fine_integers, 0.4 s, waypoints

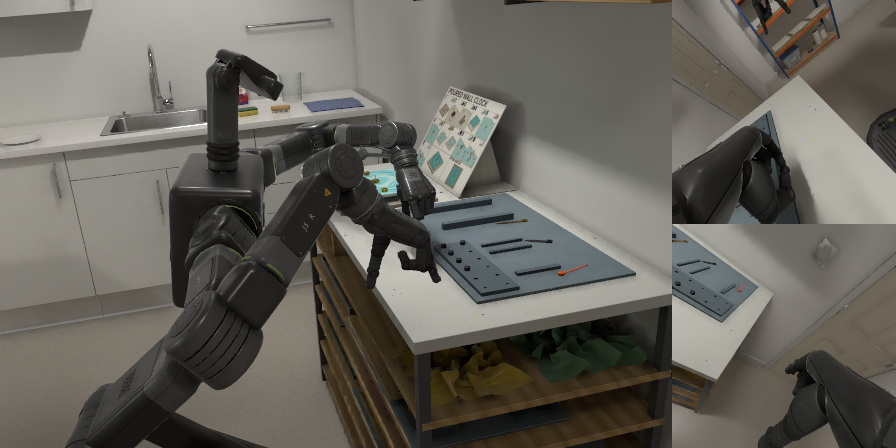R 340 -339 186, 0 1 -100, 100 0 0, 65, tips 15 -9 124, 15 99 126, 7 44 74, -10 40 66, -21 39 60. L 444 146 83, 0 -1 -100, -20 98 -1, 1, tips 17 -35 106, 19 -57 107, 6 -45 63, -10 -43 56, -22 -42 50. Base. Camera 181 -1267 645, 6 93 -36, 99 -9 -7
34005,-33870,18577,-22157,-22170,-44,6488,1537,-880,12406,1498,9851,12589,653,4365,7436,-964,4028,6568,-2140,3932,5959,44450,14554,8266,-3195,31213,-147,143,1736,-3473,10566,1851,-5710,10719,632,-4521,6279,-1042,-4263,5556,-2209,-4219,5038,0,0,0

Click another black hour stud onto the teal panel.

33934,-33811,18589,-22165,-22171,-33,6465,1532,-890,12430,1495,10253,12497,655,4370,7371,-967,4031,6509,-2122,3942,5961,42641,29434,8180,-7889,30452,-66,0,1861,-4107,10247,1957,-5024,10378,633,-4451,6243,-1018,-4251,5574,-2156,-4170,5118,1,-13,1
